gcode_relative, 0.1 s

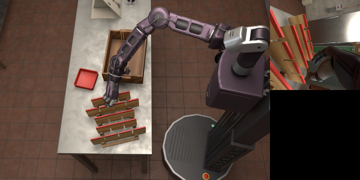R 558 89 170, 52 35 -78, -50 86 6, 31, tips 13 17 105, 20 60 105, 5 61 105, -9 34 55, -18 33 50. Base. Camera 261 528 1370, 14 -40 -91, -97 -25 -4

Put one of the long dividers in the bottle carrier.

G91 G1 X0.0 Y0.0 Z0.0 A0.0 B0.0 C0.0 S22.2
M100 (little) -0.5 0.1 -1.1
